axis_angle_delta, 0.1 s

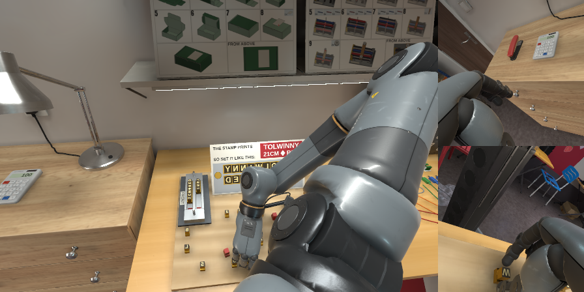R 199 -314 912, 0 0 -100, -36 93 0, 9, tips 16 28 123, 25 64 125, 6 43 74, -13 40 67. L 569 208 1183, 0 0 -100, -100 0 0, 96, tips 17 13 122, 29 -106 123, 6 -107 125, -18 -107 121. Base. Head -51 38. Camera 105 -68 1493, 50 -61 -61, -78 -63 0

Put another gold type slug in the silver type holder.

right position: 0.0 0.0 -0.2; rotation: -0.68 -0.38 0.62 0.1; gripper: 0.9; thumb: 0.0 0.0 0.0; index: 0.0 0.0 0.0; middle: 0.0 0.0 0.0; ring: 0.0 0.0 0.0
left position: 0.0 0.0 0.0
base: 0.0 0.0 0.0
head: 0.2 0.0
